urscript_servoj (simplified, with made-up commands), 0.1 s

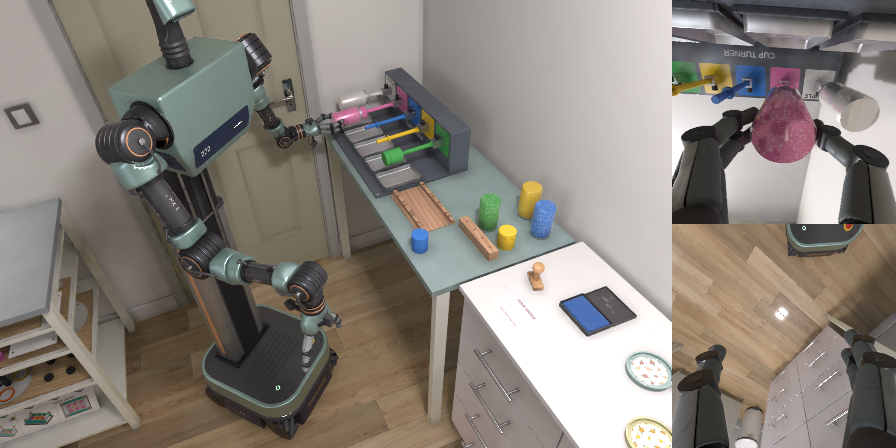R joints 17 1 86 1 -103 -90, 507 -246 931, 0 0 -100, 0 100 0, 126, tips 0 -75 146, 12 74 147, -12 74 147. L joints -54 34 58 -104 -74 96, 53 699 956, 68 74 4, -74 68 0, 53, tips 0 36 145, 12 -34 146, -12 -34 146. Torso joints 873. Base. Camera 982 -816 1976, -41 62 -66, 88 47 -10
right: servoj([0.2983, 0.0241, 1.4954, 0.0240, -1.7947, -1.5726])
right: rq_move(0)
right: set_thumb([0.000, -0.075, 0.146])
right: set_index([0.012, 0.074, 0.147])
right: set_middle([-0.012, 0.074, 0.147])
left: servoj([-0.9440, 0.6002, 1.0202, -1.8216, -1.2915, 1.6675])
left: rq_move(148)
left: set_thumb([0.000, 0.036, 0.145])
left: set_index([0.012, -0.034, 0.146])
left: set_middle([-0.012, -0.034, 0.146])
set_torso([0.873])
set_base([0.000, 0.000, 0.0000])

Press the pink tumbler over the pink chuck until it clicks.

right: servoj([0.2979, 0.0248, 1.4956, 0.0248, -1.7945, -1.5726])
left: servoj([-0.8706, 0.6490, 0.9560, -1.8085, -1.2317, 1.6874])
left: rq_move(177)
left: set_thumb([0.000, 0.003, 0.135])
left: set_index([0.012, -0.006, 0.138])
left: set_middle([-0.012, -0.005, 0.138])
